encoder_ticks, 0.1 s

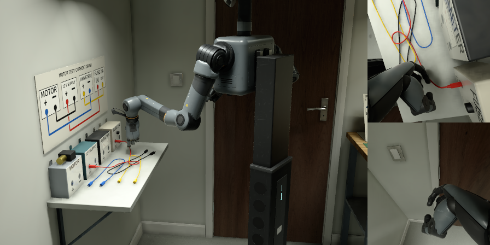R joints -15 62 -28 133 -6 -69 143, 472 -297 1112, 55 33 -76, 37 -92 -14, 11, tips 18 27 108, 26 65 109, 6 44 75, -13 40 67. L joints 13 10 -6 89 20 -88 153, 590 227 988, 61 -50 -62, 51 -35 78, 11, tips 17 -27 108, 26 -65 109, 6 -44 75, -13 -40 67. Torso joints 899. Base. Camera -852 1542 1611, 61 -75 -27, -78 -63 -1
1874,2754,1729,3563,1980,1261,3677,11,18,27,108,26,65,109,6,44,75,-13,40,67,2192,2160,1979,3062,2280,1046,3789,11,17,-27,108,26,-65,109,6,-44,75,-13,-40,67,899,0,0,2048

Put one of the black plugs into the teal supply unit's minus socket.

1875,2754,1728,3562,1981,1261,3677,11,17,27,108,25,66,109,6,44,75,-13,40,67,2167,2184,1951,3107,2274,1043,3719,11,17,-27,108,26,-65,109,6,-44,75,-13,-40,67,899,0,0,2048
